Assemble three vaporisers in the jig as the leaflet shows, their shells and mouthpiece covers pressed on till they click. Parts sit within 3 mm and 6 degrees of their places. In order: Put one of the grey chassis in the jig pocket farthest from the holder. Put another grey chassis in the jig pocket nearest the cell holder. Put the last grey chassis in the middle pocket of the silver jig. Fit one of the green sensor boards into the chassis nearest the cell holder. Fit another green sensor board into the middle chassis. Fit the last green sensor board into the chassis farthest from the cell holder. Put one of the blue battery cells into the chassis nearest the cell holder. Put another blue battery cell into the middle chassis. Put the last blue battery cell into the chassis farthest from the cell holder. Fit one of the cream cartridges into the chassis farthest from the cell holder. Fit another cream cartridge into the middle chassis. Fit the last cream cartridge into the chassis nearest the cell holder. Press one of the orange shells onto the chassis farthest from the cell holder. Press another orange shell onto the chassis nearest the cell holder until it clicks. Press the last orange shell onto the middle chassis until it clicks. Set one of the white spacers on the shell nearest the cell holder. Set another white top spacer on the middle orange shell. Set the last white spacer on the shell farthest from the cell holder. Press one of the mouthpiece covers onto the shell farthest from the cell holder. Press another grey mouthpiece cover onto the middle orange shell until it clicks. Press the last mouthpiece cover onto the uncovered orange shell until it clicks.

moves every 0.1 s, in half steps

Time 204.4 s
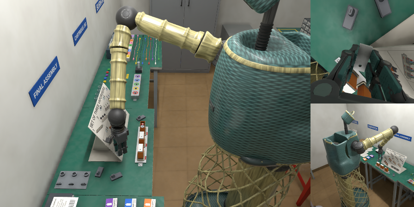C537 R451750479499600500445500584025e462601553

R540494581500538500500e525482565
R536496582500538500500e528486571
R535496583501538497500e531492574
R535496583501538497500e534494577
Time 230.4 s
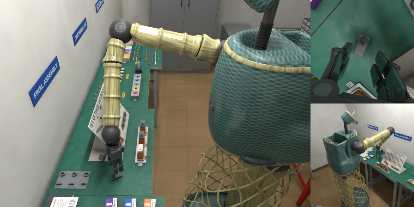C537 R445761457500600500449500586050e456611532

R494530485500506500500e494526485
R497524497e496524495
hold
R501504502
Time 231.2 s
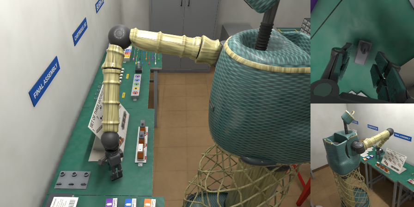C537 R444767455500600500451500587050e455616529

R502536499
R501532497e496526491
R502522499e497520499
R500510500
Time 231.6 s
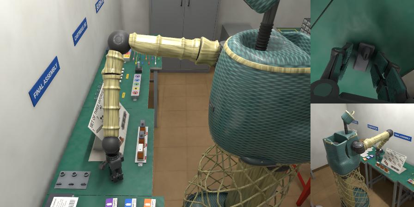C537 R444774455501600500451500587050e454621527

R498504501
R500502500
hold
R500500500500500500467
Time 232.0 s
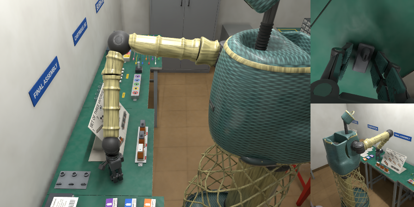C537 R444775455500600500451500587050e454622527

hold
hold
hold
R503496501
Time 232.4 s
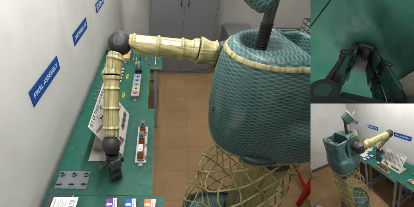C537 R444775455500600500451500587030e454622527

R507480506500492500500
R511462513498482501500
R520452522500472500500e508458531
R529450530500468500500e511454532
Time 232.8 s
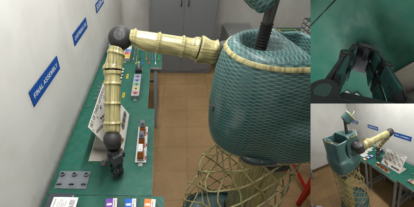C537 R445769457500600500443500582030e455615531

R533452534500466500500e512452536
R534454538502464499500e513454540
R536456537502464499500
R537458539500464500500
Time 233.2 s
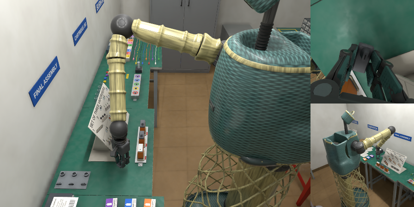C537 R454758466499600500421500562030e458605539

R537458539499464498500
R538460541501466497500
R538464543502466499500e519462538
R538468543500464500500e520466540
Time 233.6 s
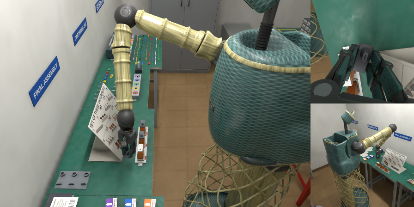C537 R462749475500600500408500538030e462595547

R542474546500464500500e520468535
R542482548502466499500e519474531
R542498546502466499500
R538512543502470499500
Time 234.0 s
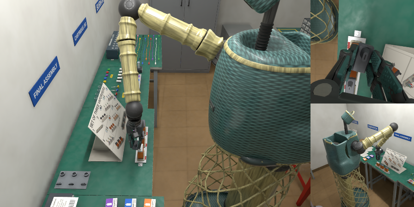C537 R471745485500600500401500512030e466590554

R529524530500478500500
R517530517500488500500
R507530508502494499500
R503522501
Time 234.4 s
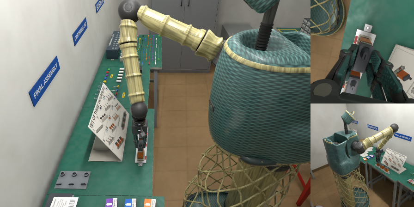C537 R475751490500600500400500501030e465593555

R500510500500500500500
hold
R502500499
hold
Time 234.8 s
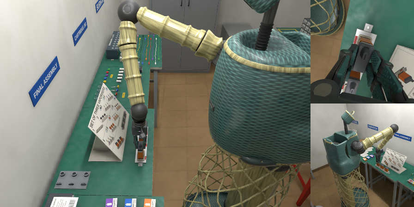C537 R476753490500600500400500501030e464595555

hold
R499504498e498508507
R500508500
R500510500
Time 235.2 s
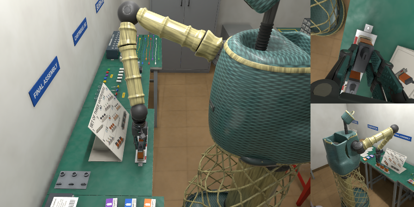C537 R476754490500600500400500501030e464596556

R498508501
R499508498
R500508500
hold
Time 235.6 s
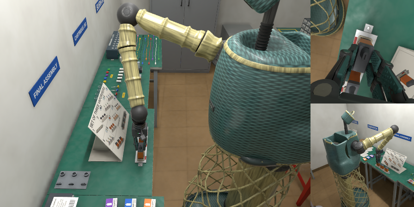C537 R475755490500600500400500501030e463598555

R500502500
hold
hold
R501506497
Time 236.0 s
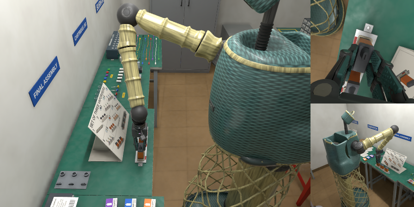C537 R475756490500600500400500501030e463598555

R500512500
R500514500
R500520500
R501524497
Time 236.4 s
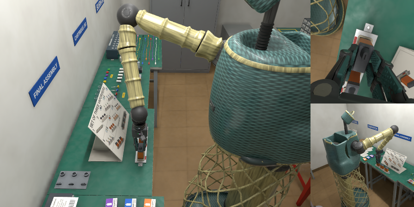C537 R475756490500600501400500501030e463599554

R502530499
hold
R502530499
hold
hold
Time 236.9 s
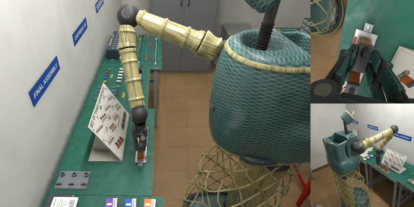C537 R475757490499600501400499501030e463599554

R502516499
R502504499497500499514
R502502499
hold
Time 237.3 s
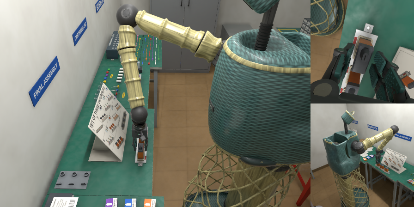C537 R475757490500600500400500501044e463599555

hold
R499494498
R499484498
R500468500500500500536
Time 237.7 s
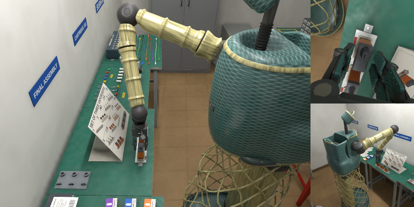C537 R475755490500600500400500501044e463598555

R500436500e524442512
R500406500e538416515
R502392499e548404520
R502400499e549414522
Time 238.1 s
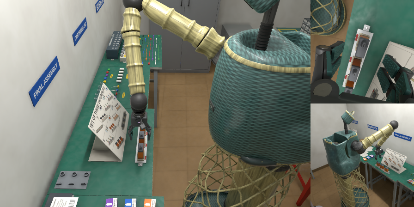C537 R475734490499600499400499501080e471581559

R500440500e531450514
R500480500
hold
hold
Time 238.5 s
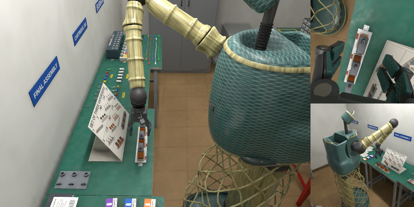C537 R475729490500600500400500501080e475574560

hold
hold
hold
hold
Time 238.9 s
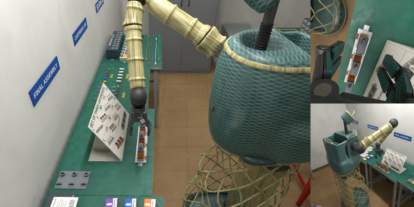C537 R475729490500600500400500501080e475574560

hold
hold
hold
hold
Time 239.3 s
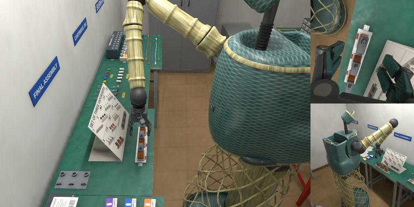C537 R476729490500600500400500501080e475574560

hold
hold
hold
R500500500
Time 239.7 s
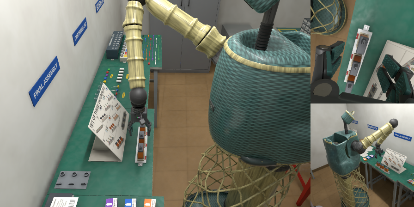C537 R475729490500600500400500501080e475574560

hold
hold
hold
hold
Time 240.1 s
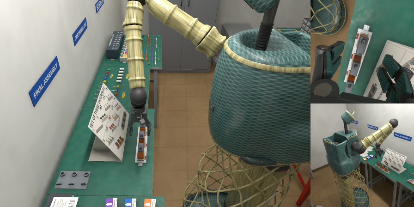C537 R475729490500600500400500501080e475574560

done
